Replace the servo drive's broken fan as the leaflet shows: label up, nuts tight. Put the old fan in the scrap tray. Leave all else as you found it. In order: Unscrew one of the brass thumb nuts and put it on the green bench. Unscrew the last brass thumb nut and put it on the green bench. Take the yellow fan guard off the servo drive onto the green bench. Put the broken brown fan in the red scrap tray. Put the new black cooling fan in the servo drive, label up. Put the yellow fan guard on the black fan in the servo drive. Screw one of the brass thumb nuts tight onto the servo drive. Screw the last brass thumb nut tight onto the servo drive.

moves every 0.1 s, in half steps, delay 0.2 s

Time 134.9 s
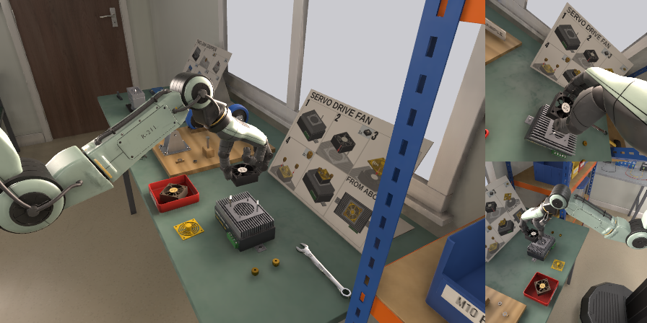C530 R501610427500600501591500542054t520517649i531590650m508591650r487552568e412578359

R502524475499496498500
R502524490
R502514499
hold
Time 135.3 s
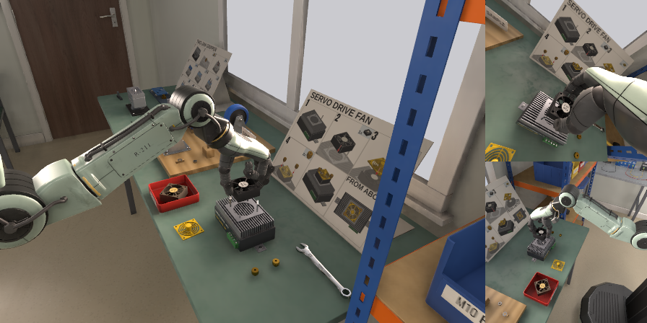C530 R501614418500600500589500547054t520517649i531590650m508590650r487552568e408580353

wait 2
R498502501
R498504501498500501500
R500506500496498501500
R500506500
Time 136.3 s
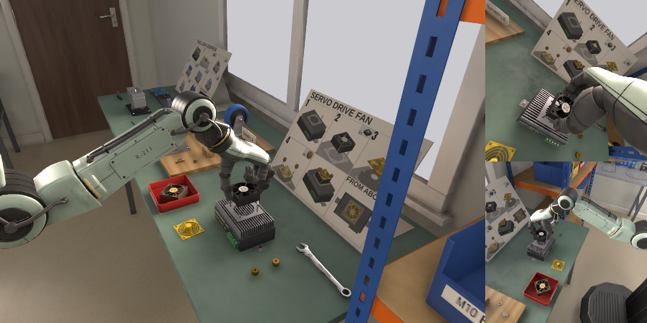C530 R501617418500600499588501547054t520517649i531590650m508591650r487552568e408580353

R500512500
R500510500
R500510500
R500510500
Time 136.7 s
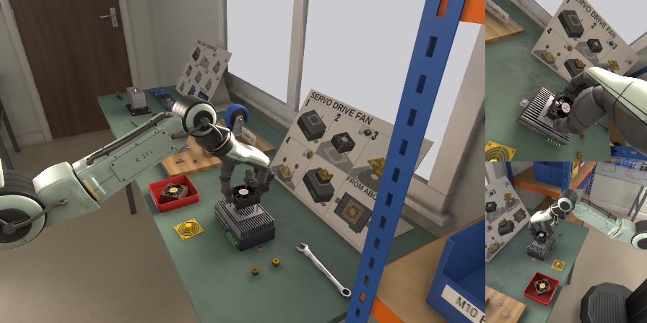C530 R501619418500600499588501547054t520517649i531590650m508590650r487552568e408580353

R500510500
R500508500
R499510498
R497510500
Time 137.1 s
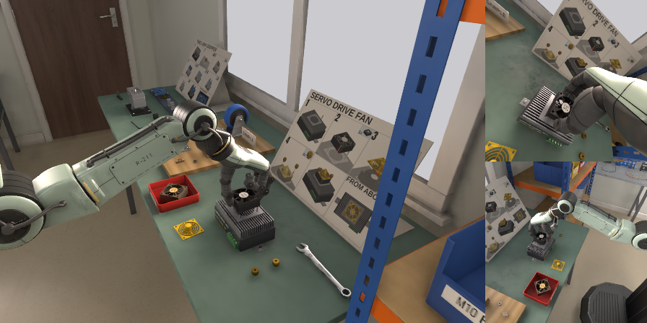C530 R501621418500600499588501547054t520517649i531590650m508591650r487552568e407580353

R498510501
R500510500
R500510500
R500510500
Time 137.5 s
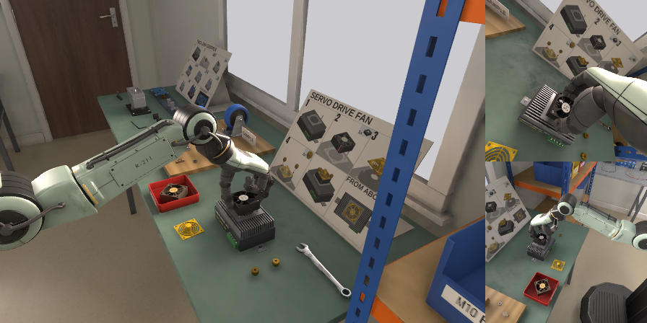C530 R501624418500600499588501547054t520517649i531590650m508591650r487552568e407580352

R500508500
hold
hold
Rt500516498i499492499m500493498
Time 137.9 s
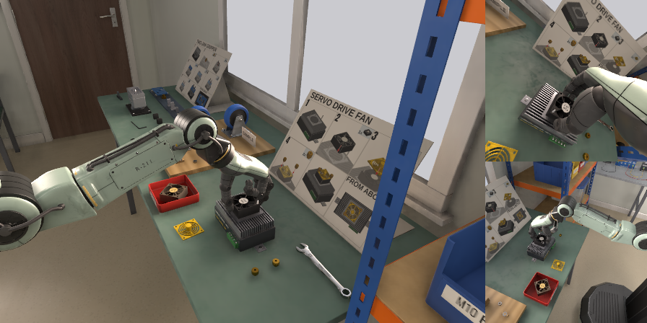C530 R501626418500600499588501547054t520517649i531590650m508590650r487552568e407581352

R500498500t500506500i500497500m500497500
Rt500499500i500501500m500501500
hold
Rt500499500i500501500m500501500
Ri500501500m500501500
Rt500498500i500503500m500503500
R500496500t500495500i500507500m500508500r500499503
R500482500i500507500r500499506
R498464501t500498500r500499506
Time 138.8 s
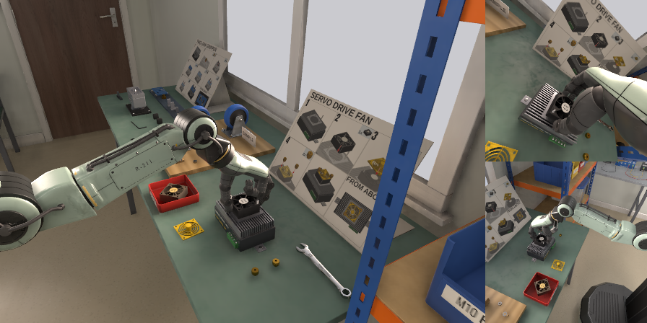C530 R501625418500600499588501547061t520514649i531594650m508594650r487552568e407581352

R497444500t500501500r500499507
R489434499i500501500r500499506
R458456497r500498505
R424488495
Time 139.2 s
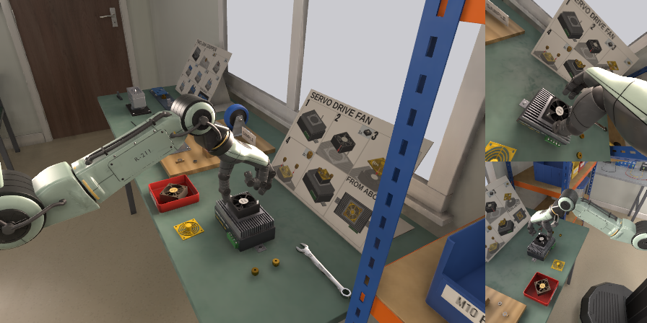C530 R500614418500600499588500547070t520511649i531600650m508600650r487550577e408580353

R406510492501500502500
R401522493
R405530495
R415536494500500500500
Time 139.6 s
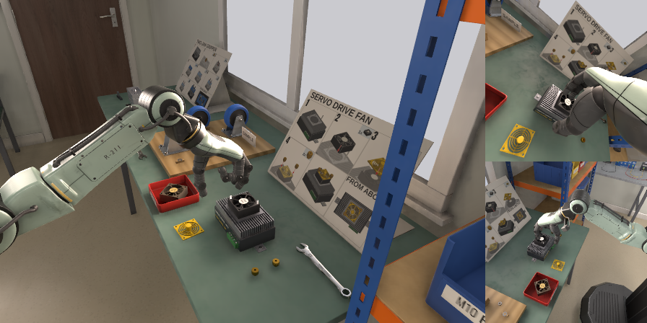C530 R484614417500600500588500547069t520512649i531600650m508600650r487548579e398582348

R435546495
R455554497501500502500
R475550498
R489542499
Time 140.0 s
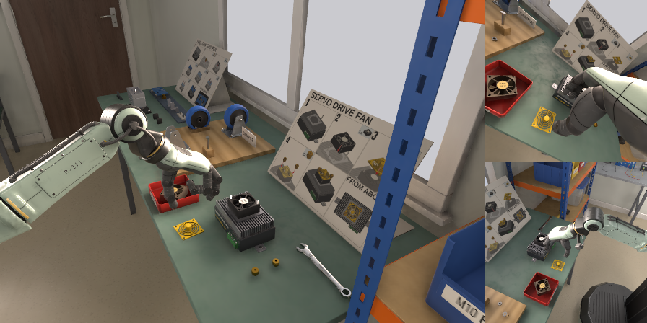C530 R466624416501600500589500546070t520511649i531600650m508600650r487548579e385583335

R497528500
R500516500
hold
R500502500
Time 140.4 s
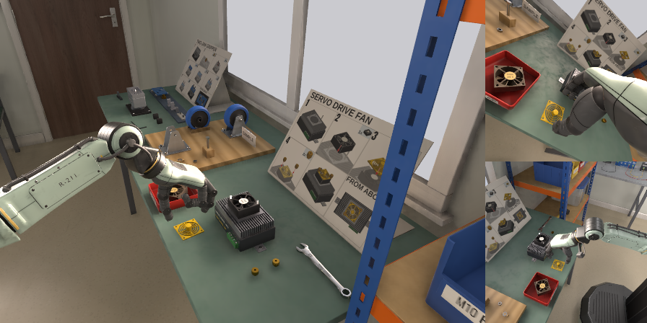C530 R465630416500600500589500547070t520511649i531600650m508600650r487548579e383583334

hold
hold
R500500500500498500500t500501500i500498500m500498500
R500502500500494500500t500504500i500495500m500494500
R499504498500492500500t500508500i500492500m500491500
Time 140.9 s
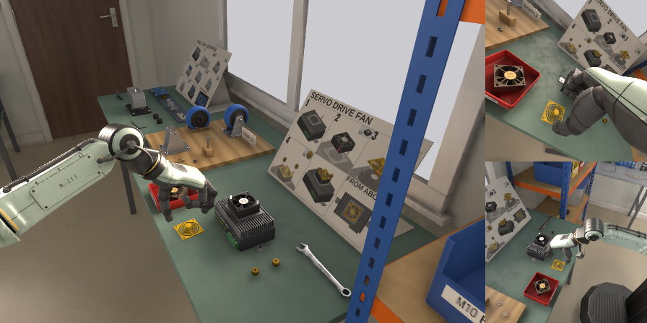C530 R465631416500600500588500547069t520512649i531600650m508600650r487548579e383583334

R499506498500490500500t499511500i500490500m500489500
R500516500500490500500t499511500i500489500m500489500
R500526500500494500500t500510500i500489500m500489500
R500530500t500510500i500489500m500489500
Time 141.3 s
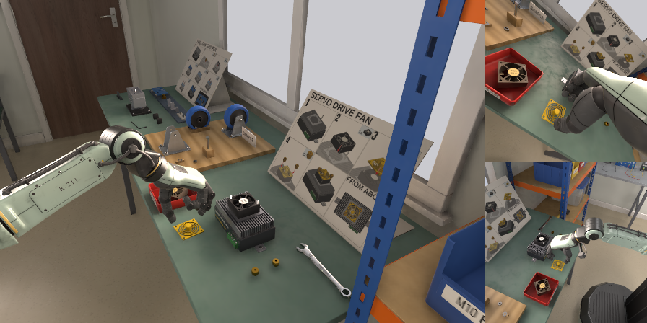C530 R465632416500600500585500553051t520520649i531591650m508590650r487548579e383583333

R499530498t500510500i500494500m500494500
R499526498t500504500i500495500m500496500
R500520500t500504500
R500514500t500504499i500496500m500497499
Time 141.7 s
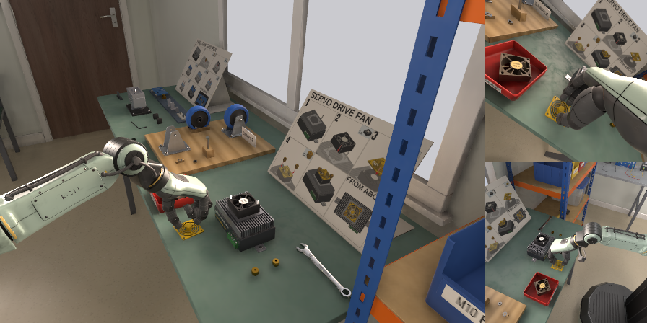C530 R464639416500600500584500554028t519532649i531579650m508579650r487548579e383583333

R500508500t500502500i500499500m500499500
hold
Rm500501500
hold
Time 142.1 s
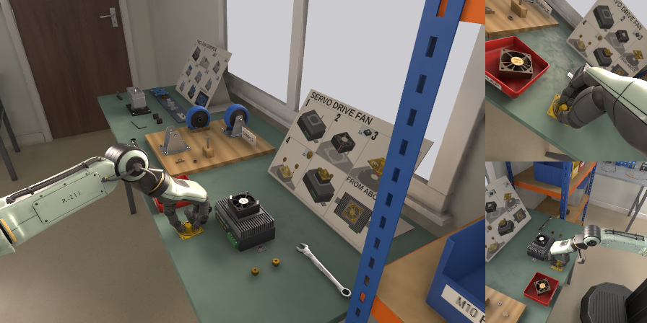C530 R465642416500600500584500554022t520535649i531577650m508577650r487548579e382582333

hold
Rt500505500i500496500m500496500
Rt500506500i500494500m500495500
Rt500507500i500494500m500495500
Rt500506500i500494500m500495500
Rt500506500i500494500m500495500
Rt500506500i500494500m500498500
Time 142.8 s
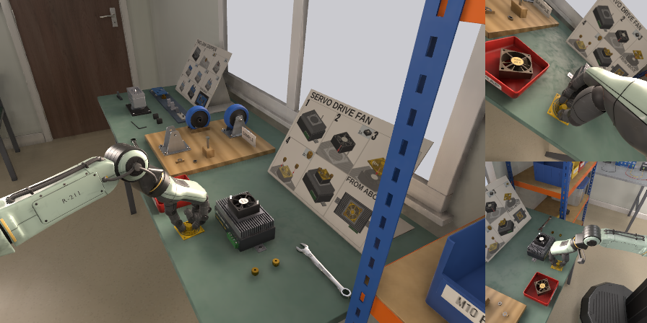C530 R464641416500600500584500554013t520540649i531572650m508573650r487548579e382582333

Rt500503499i500498499
Rt500507497i499497498m499497498r500500499
Rt501510496i499496498m499495498r500500497
Rt501512496i498495498m499494497r500500496
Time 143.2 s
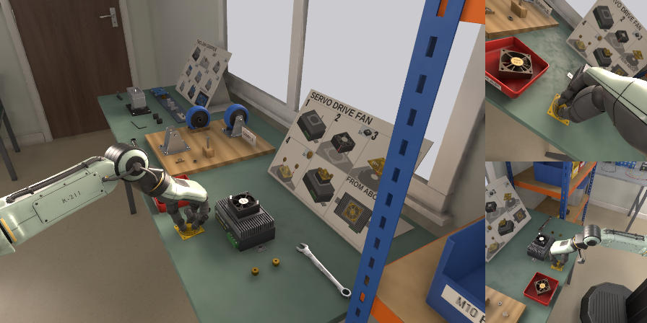C530 R465641416500600500584500554007t519543650i531568651m508571650r487548579e382582333

Rt501511497
Rr500500497
Rr500500497
hold
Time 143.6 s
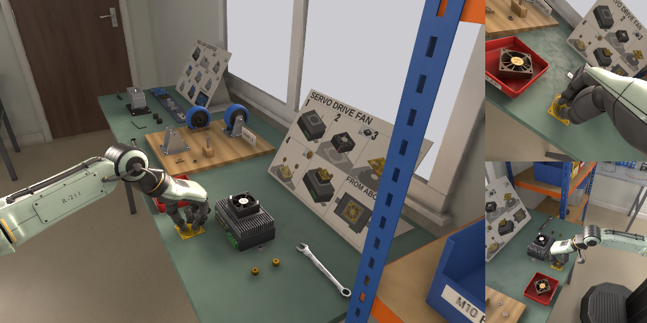C530 R465642416500600500584500554005t519544649i531567650m507570650r487548576e382582333

Rr500501497
hold
Rr500501497
R500494500
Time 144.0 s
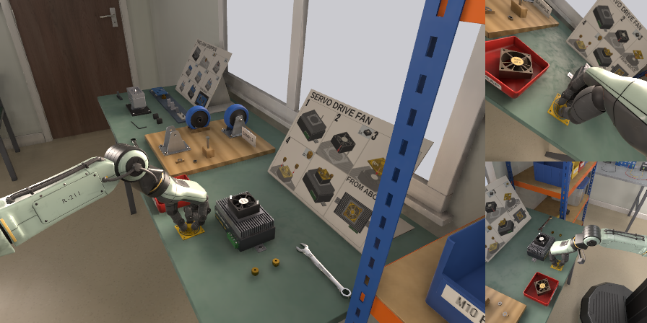C530 R465642416500600500584500554005t519545649i530567650m507570650r487549572e382582333

R500482500r500501497
R500468500
R500456500
R500440500r500502499
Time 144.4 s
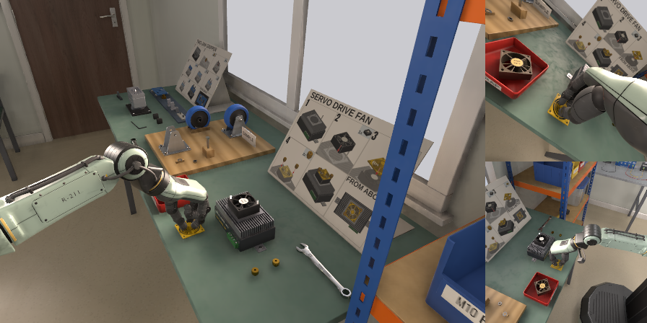C530 R465639416500600500584500554005t519545649i530567650m507570650r487550569e382582333

R500426500
R507418502
R520414501
R542424503498502501500
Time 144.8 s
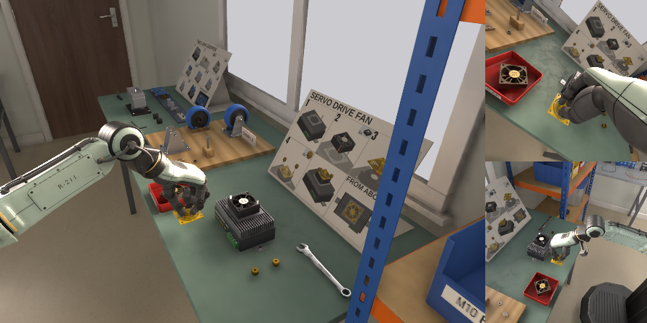C530 R465625415500600500584500554005t519545649i530567650m507570650r487552567e384583334

R571450505498504501500
R586474507500506500500
R587490506500508500500
R582498503500506500500
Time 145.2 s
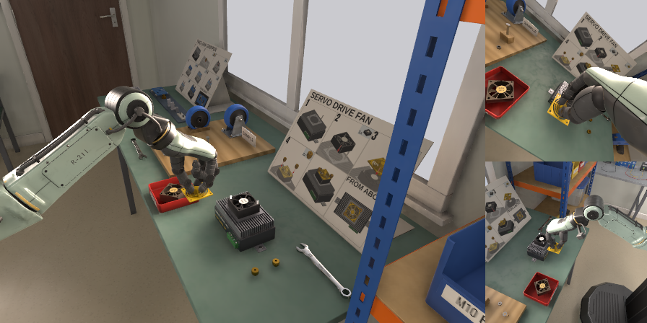C530 R473611416500600500585500553005t519545649i530567650m507570650r487552567e391583341

R572500504500506500500
R561502503
R551506504500504497500t500510497
R537514503
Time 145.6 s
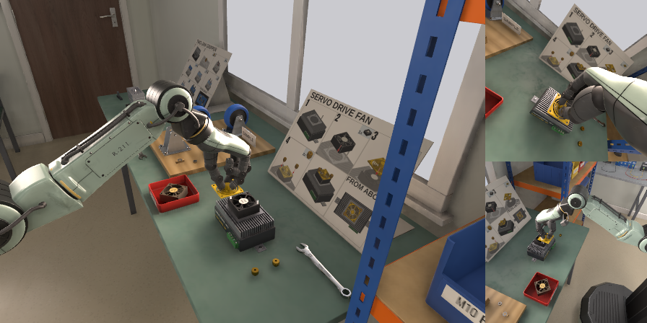C530 R492610417499600500587501548005t519545649i530567650m507570650r487552567e403581350

R520520501
R507520499
R502514499
R500508500500502500500
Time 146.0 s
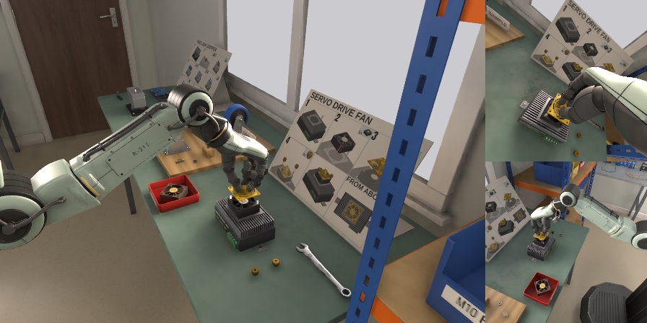C530 R500613418500600500588500547005t519545649i530567650m507570650r487552567e408580353

hold
hold
hold
R497500500500498500500
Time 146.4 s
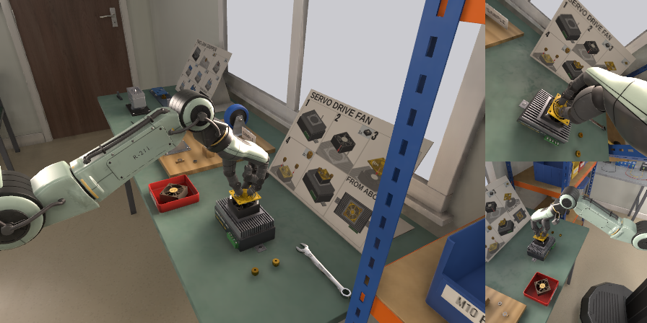C530 R500615418500600500589500546005t519545649i530567650m507570650r487552567e408580352

R496504501500492500500
R497506500501492502500
R499508498
R499508498
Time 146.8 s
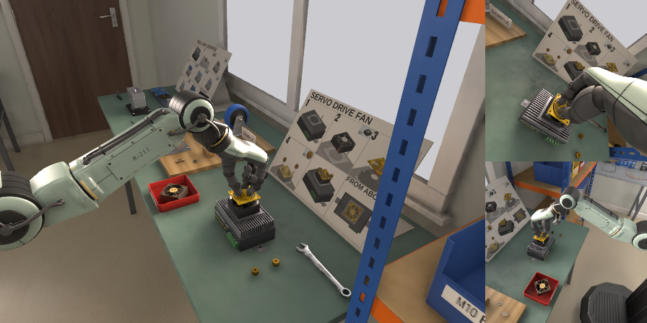C530 R500616418499600500587500549005t519545649i530567650m507570650r487552567e407580352

R500508500
R500508500
R500508500
R500510500
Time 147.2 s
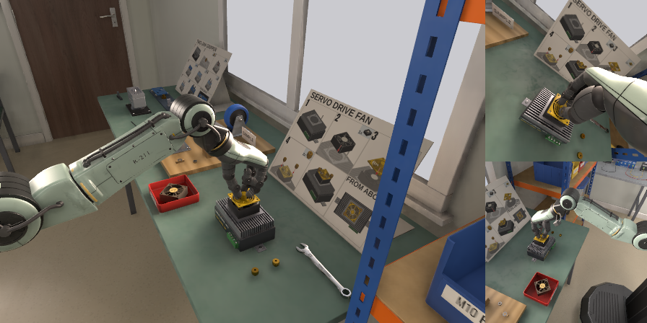C530 R500618418499600501587501550005t519545649i530567650m507570650r487552567e407581352

R500510500
hold
R500502500
hold
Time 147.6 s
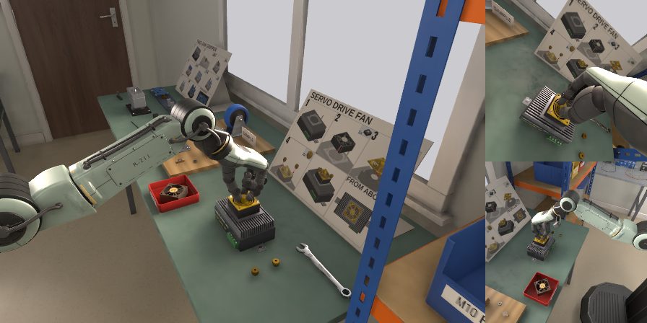C530 R500620418499600501587501550005t519545649i530567650m507570650r487552567e407581352

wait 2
Rt500505498i500498499m500497499
R500498500t499500500i500499500m500499500
Rt500499500i500501500m500501500
hold
Rt500499500i500502500m500501500
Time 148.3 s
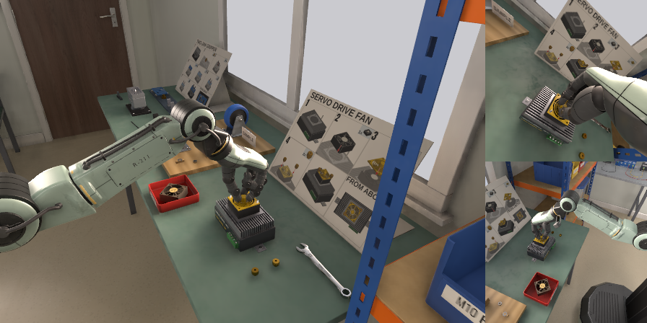C530 R500620418499600501587501550006t519543649i531568650m507570650r487552567e406581351

Rm500502500
Rt500495500i500506500m500506500r500500501
R500496500t500492500i499509500m500509500r500498505
R500482500t501493500i500507500m501506500r500499506
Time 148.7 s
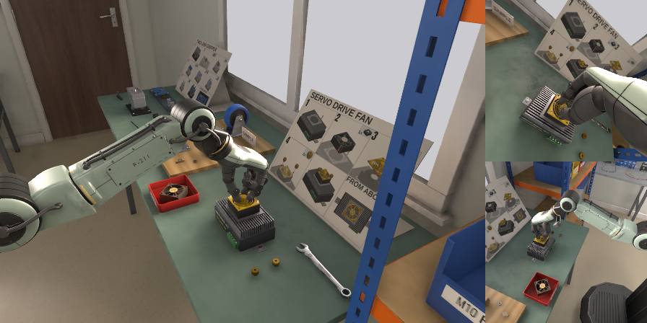C530 R500620418499600501587501550011t519542649i531570650m507573650r487552568e407581351

R499466498500498500500m501502500r500499506
R501460489498490501500m501498500r500499506
R505464475498482501500m500498500r500498505
R507482465500474500500r500498505
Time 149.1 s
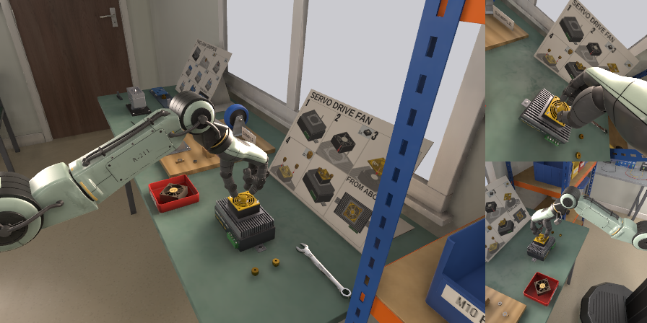C530 R500614417499600501586501551024t520535649i531577650m508579650r487551574e407581352

R509500458502468499500
R510510454500466500500
R510512454500466500500
R509510455500466500500
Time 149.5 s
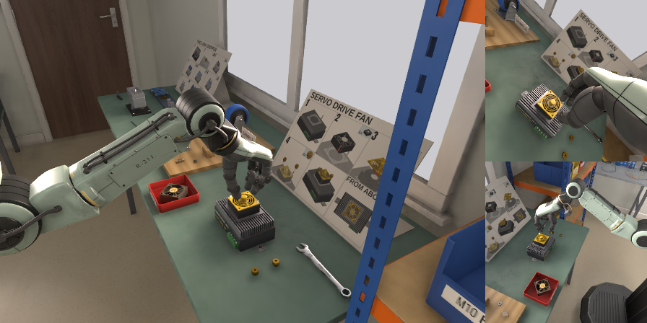C530 R501612409500600500573500568023t520535649i531577650m508577650r487548580e409580350

R509510455500466500500
R509510455500466500500
R509510455500466500500
R509510455498466501500
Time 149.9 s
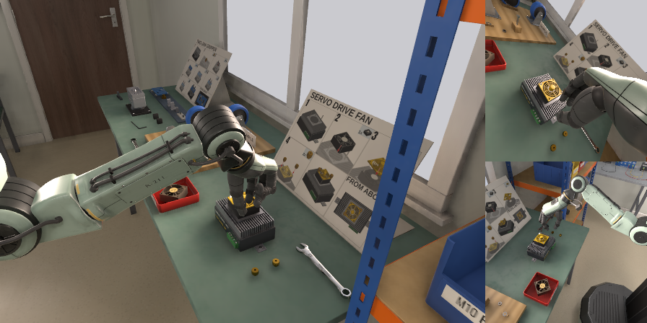C530 R503614399500600501552500585023t520535649i531577650m508577650r487548580e412580347

R510510454498466501500
R510510454500466500500
R507514454500466500500
R507530457498468501500
